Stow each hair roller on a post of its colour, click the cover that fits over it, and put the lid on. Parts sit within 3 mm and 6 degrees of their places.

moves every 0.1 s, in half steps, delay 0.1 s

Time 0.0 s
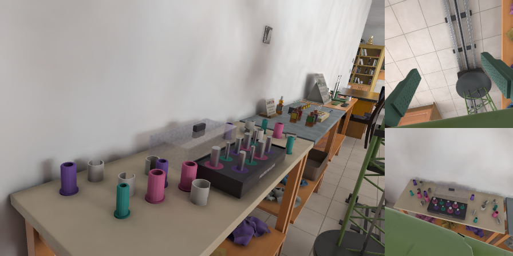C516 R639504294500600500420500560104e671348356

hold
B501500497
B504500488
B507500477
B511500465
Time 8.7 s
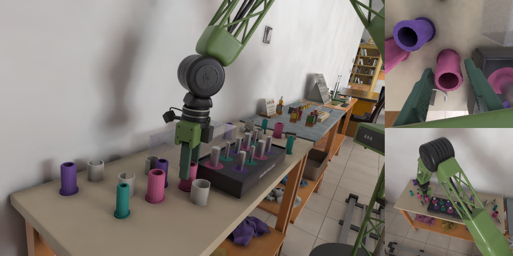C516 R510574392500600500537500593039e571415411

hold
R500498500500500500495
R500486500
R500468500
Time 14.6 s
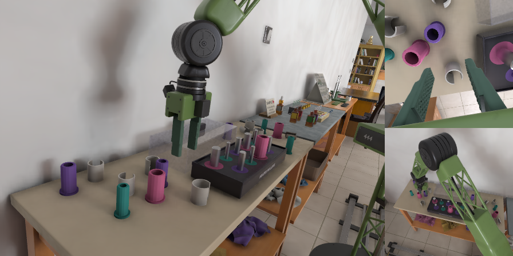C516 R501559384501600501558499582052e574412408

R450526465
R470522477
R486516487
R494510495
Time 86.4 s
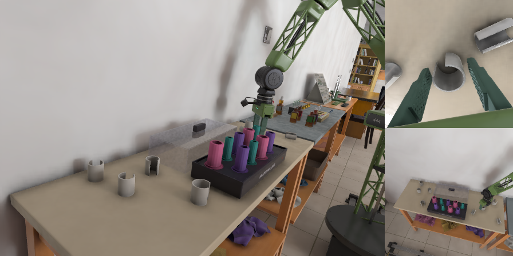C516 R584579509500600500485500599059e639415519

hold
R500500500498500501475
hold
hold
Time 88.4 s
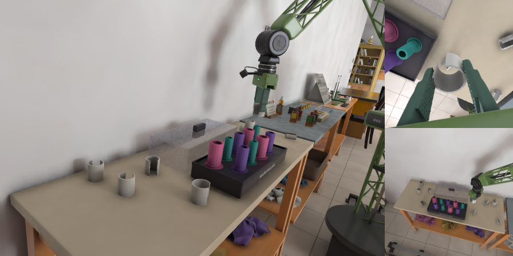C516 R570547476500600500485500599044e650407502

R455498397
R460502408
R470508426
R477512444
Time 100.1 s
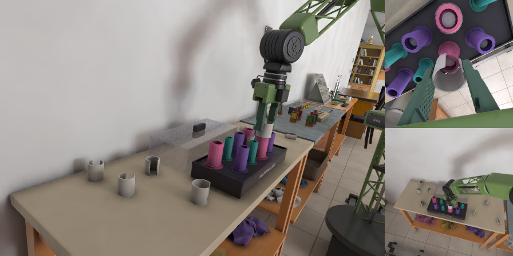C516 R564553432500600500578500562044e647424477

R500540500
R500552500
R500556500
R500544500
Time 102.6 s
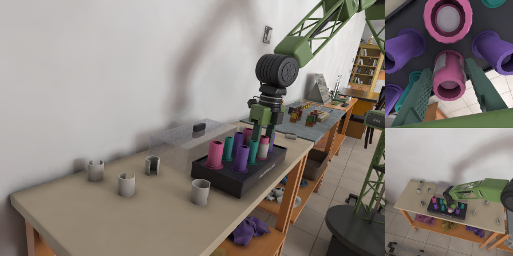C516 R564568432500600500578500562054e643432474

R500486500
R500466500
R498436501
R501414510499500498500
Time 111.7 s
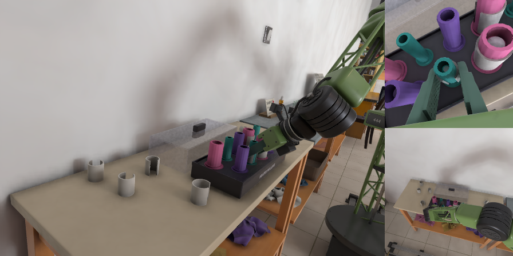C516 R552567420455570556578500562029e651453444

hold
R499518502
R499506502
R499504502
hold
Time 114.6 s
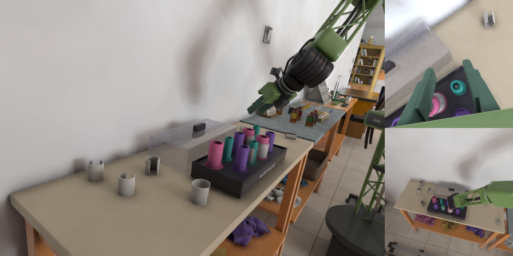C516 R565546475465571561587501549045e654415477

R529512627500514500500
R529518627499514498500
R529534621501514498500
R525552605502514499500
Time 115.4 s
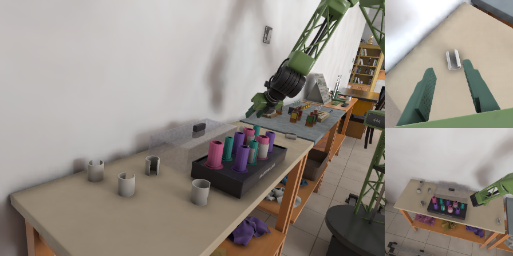C516 R576564518477571567594500533045e642419495

R501538502
R500522500
hold
hold
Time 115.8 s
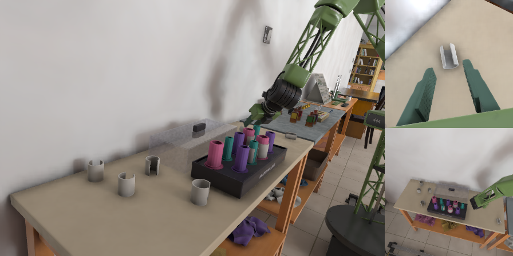C516 R576571518477571567594500533045e639424494

hold
hold
R498508507
R496516516500502500500
R491526526
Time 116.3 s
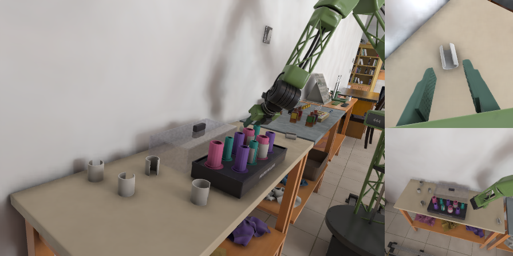C516 R575573520477571567595500532045e638425495

R488532531
R488532531
R491528526
R495518518
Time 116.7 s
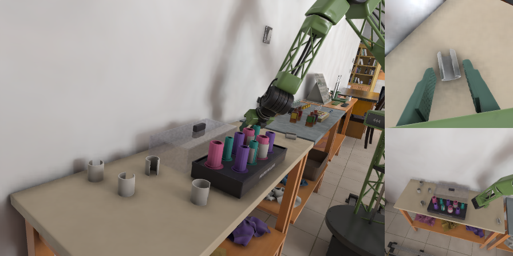C516 R573580526477571567595500532045e633430499

R497512509
hold
hold
hold
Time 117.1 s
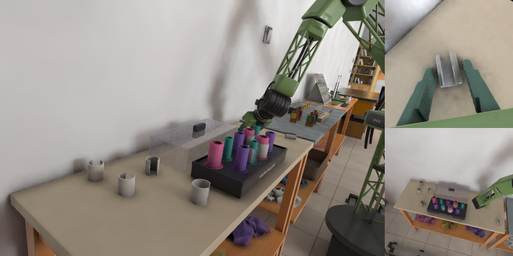C516 R572581527477571567595500532045e632431500

R500500500500500500475
hold
hold
hold
hold
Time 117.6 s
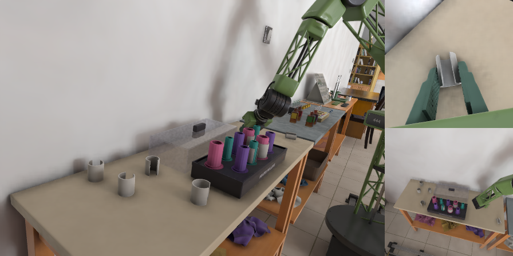C516 R572581527477571567595500532030e632431500

hold
R500496500
R500486500
R500470500
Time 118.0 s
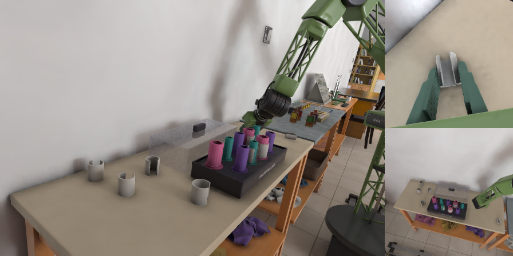C516 R572581527477571567595500532029e633430500

R500440500496500499500
R498416494491500497500
R495406475481498491500
R488414451469498486500
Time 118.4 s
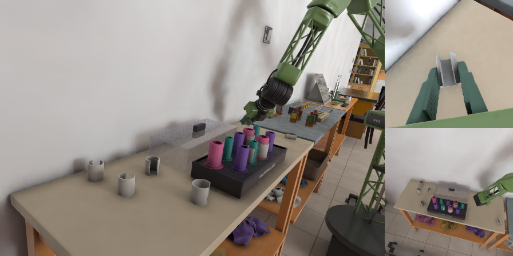C516 R572566526478575563595500533029e641416504

R480432433463500486500
R476456418462498484500
R472478406461498482500
R471488402460498485500
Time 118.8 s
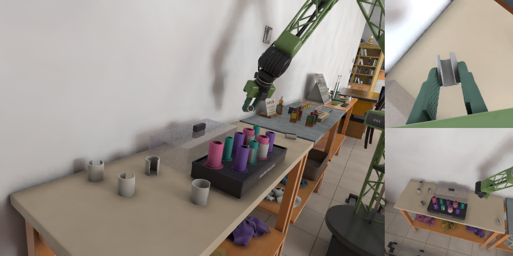C516 R568553510487590541594498534029e647408507

R469494403458498485500
R470498400460498485500
R470500398459498483500
R470500398459498483500
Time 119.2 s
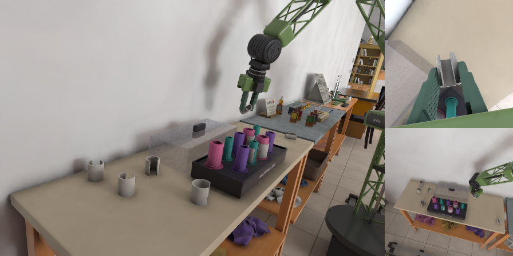C516 R561551489497599512593498536029e644412506

R470498400458500485500
R472496398458500485500
R472496398459498483500
R470496400459498483500
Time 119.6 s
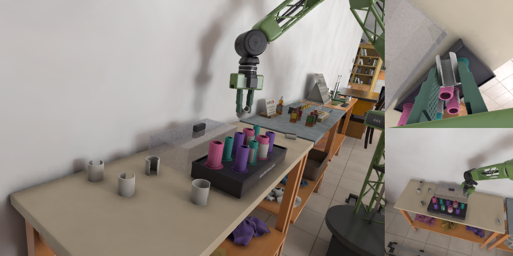C516 R554550467508598483593499537029e638421504

R470494400459500483500
R470492400459500483500
R470492400459498483500
R470492400460498485500
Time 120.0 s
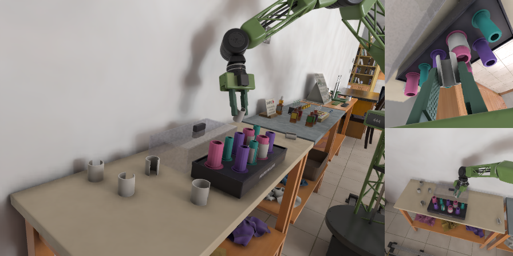C516 R548547445520587455592499539029e629436502

R471496402465500487500
R470500407472500490500
R475506422481500493500
R480512441490500495500
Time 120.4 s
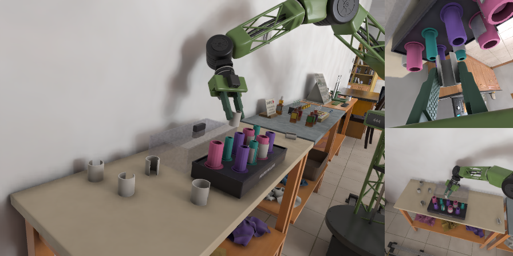C516 R541546425527573437592500540029e623452496

R489514462
R492516479
R496510495
R500506500
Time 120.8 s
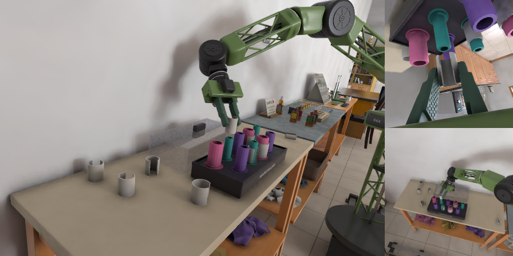C516 R538548417528571435592500540029e621459493

hold
hold
R500506500
R499512498
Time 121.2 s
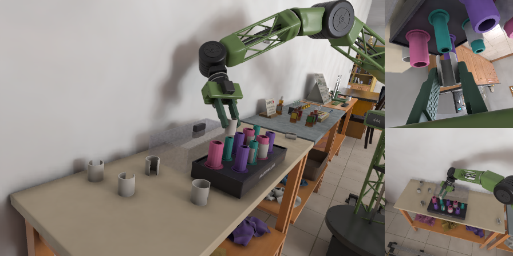C516 R538549417528571435592500540029e621459493

R499516498
R500518500
R500530500
R500544500
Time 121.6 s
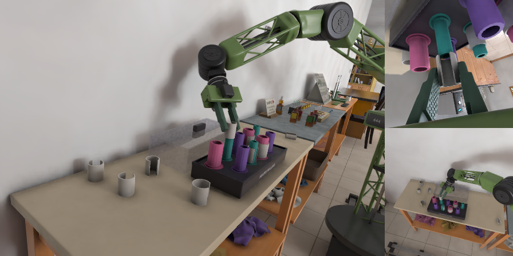C516 R538552417528571435592500540029e620462492

R500554500
R500556500
R500544500
R500530500
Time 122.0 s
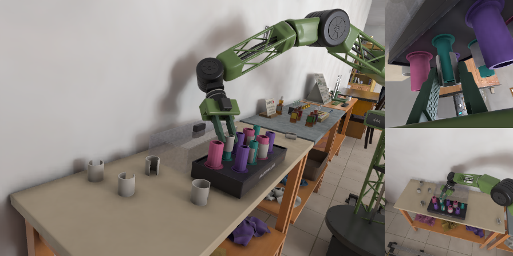C516 R538564417529571435592500540029e618469492

R500522500
R500524500
R500522500
R500528500
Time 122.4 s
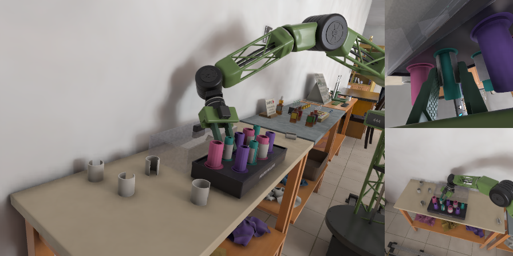C516 R538567417528570435592501540029e617470492

hold
hold
R500532500502500499500
R500536500
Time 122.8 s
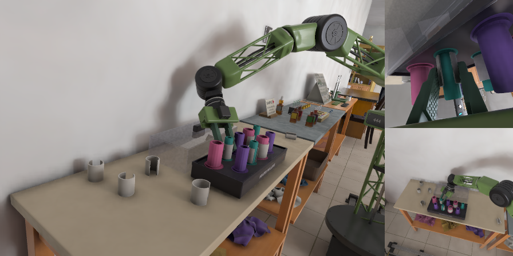C516 R538567417529570434592500540029e617471492

hold
hold
hold
R500520500
R500508500
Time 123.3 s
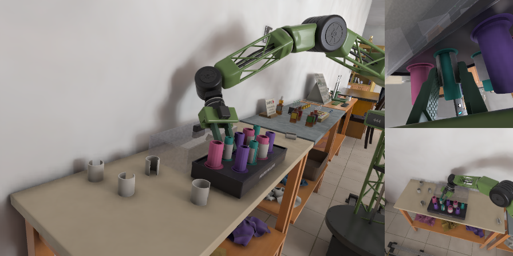C516 R538567417529569434592500540029e617471492

R500504500
hold
hold
R500492500
R500476500
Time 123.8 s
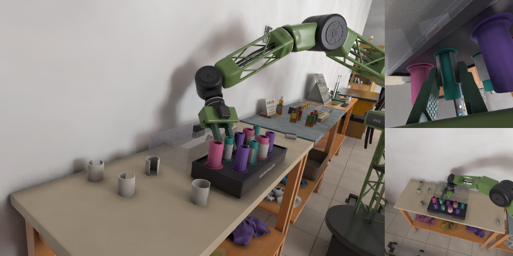C516 R538567417529570435592500540029e618470492

R500452500
R500438500
R500438500
R500446500
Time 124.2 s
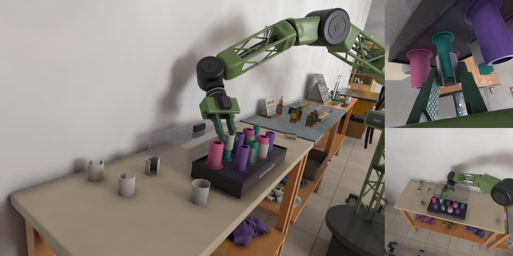C516 R538556417528571435592500540029e620462493

R501466502
R500480500
R500490500
hold
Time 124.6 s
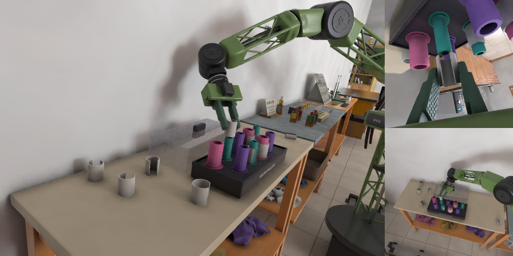C516 R538549417528571435592500540029e621459493

hold
R508494506
R519486515502500501500
R542484536508500506500
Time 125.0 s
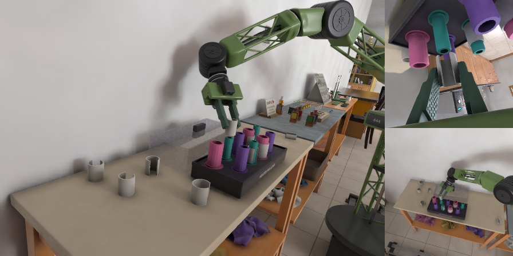C516 R539548418528571435592500540029e622455494

R561492551518498511500
R568496559528496517500
R564504560535494519500
R561508559537492520500
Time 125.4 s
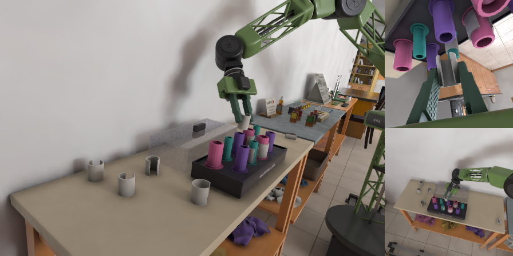C516 R552547429522582447591503541029e633433495

R559506558538494522500
R558506556538494522500
R557506558538494522500
R554506557538494522500
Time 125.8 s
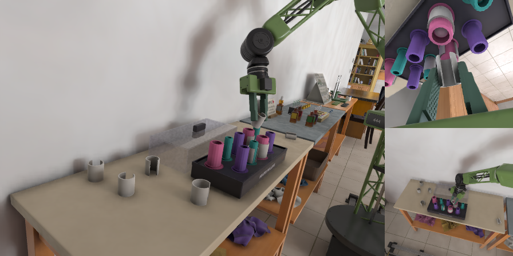C516 R565548442509595471588505547029e646415493

R556502556538494522500
R554502557538494522500
R552502556537496520500
R549506552535496519500
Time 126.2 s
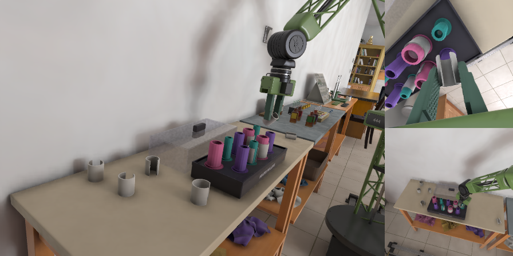C516 R578549454494600498585506552029e657404490

R547508547533496519500
R542514544530496518500
R539520541530496518500
R537526541530496518500
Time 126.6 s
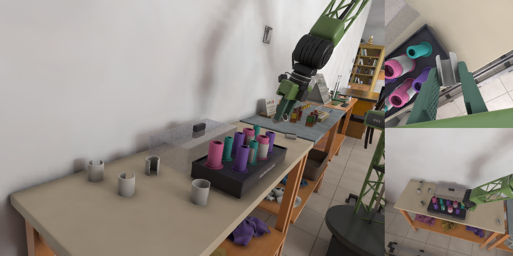C516 R588551465480596521583505556029e664400485

R531536535532496518500
R524546531533496519500
R513560523533494519500
R507566517533494519500
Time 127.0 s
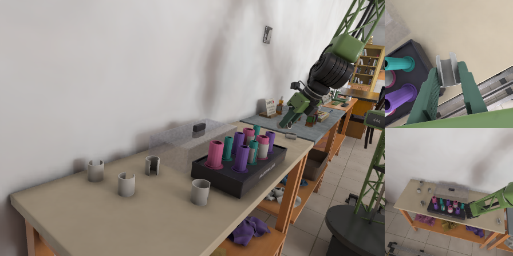C516 R595560472467585541580502560029e663407475

R498572509526496517500
R497572503519498513500
R498562501511498509500
R499548498
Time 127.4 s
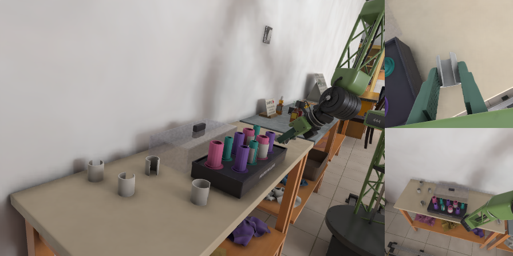C516 R594575474457572554579500562029e656423463

R500530500502500501500
R500520500
R500510500
hold
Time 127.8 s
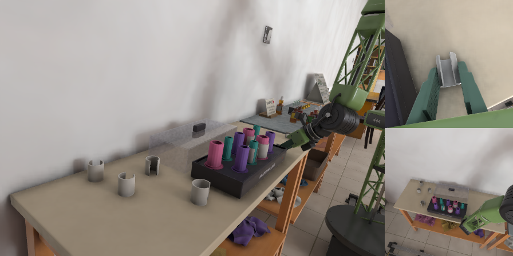C516 R595581474456571555578500562029e654428461

hold
hold
R500500500500500500515
hold
